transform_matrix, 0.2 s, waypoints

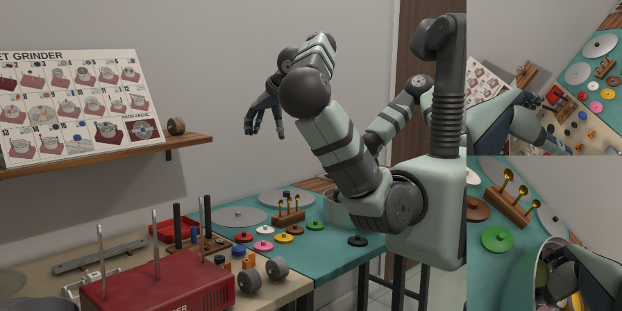R 459 -187 51, 0 0 -100, 96 -28 0, 32, tips 13 8 104, 13 68 105, 5 38 53, -9 36 47. L 401 211 369, 0 0 -100, -100 0 0, 81, tips 13 10 103, 18 -89 104, 3 -89 105, -11 -90 102. Base. Camera -404 984 573, 75 -62 -23, -64 -77 -2
right matrix: 0.281 0.960 -0.004 0.459 0.960 -0.281 -0.004 -0.187 -0.005 -0.003 -1.000 0.051; gripper: 0.032; thumb: 0.013 0.008 0.104; index: 0.013 0.068 0.105; middle: 0.005 0.038 0.053; ring: -0.009 0.036 0.047
left matrix: 0.000 -1.000 -0.002 0.401 -1.000 0.000 0.001 0.211 -0.001 0.002 -1.000 0.369; gripper: 0.081; thumb: 0.013 0.010 0.103; index: 0.018 -0.089 0.104; middle: 0.003 -0.089 0.105; ring: -0.011 -0.090 0.102
base: 0.000 0.000 0.000

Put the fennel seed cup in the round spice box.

right matrix: 0.281 0.960 -0.004 0.459 0.960 -0.281 -0.003 -0.187 -0.004 -0.003 -1.000 0.041; gripper: 0.018; thumb: 0.015 0.025 0.102; index: 0.014 0.052 0.102; ring: -0.008 0.036 0.047
left matrix: 0.000 -1.000 -0.001 0.401 -1.000 0.000 0.001 0.211 -0.001 0.001 -1.000 0.369
